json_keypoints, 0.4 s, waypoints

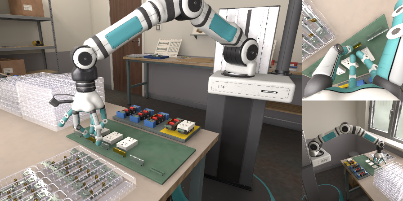R 611 -401 790, 0 0 -100, -99 16 0, 16, tips 0 -12 146, 112 -37 129, 11 15 146, -11 15 146, -68 -22 147. Base. Camera 1071 61 1103, -85 -43 -30, -45 89 0
{"arm": {"points": [611.0, -401.4, 909.6, 629.2, -403.9, 789.6, 593.4, -397.9, 789.6], "thumb": [0.0, -11.7, 146.2], "index": [112.1, -36.6, 129.3], "middle": [11.0, 14.7, 146.3], "ring": [-10.6, 15.0, 146.3], "little": [-68.0, -22.4, 146.9]}, "base": [0.0, 0.0, 0.000]}

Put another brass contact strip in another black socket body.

{"arm": {"points": [612.0, -401.1, 896.1, 630.1, -403.8, 776.1, 594.4, -397.9, 776.1], "thumb": [0.0, -11.4, 145.8], "index": [111.5, -36.4, 129.7], "middle": [10.9, 15.4, 146.6], "ring": [-10.2, 14.9, 146.5], "little": [-67.7, -22.4, 146.9]}, "base": [0.1, 0.0, 0.000]}
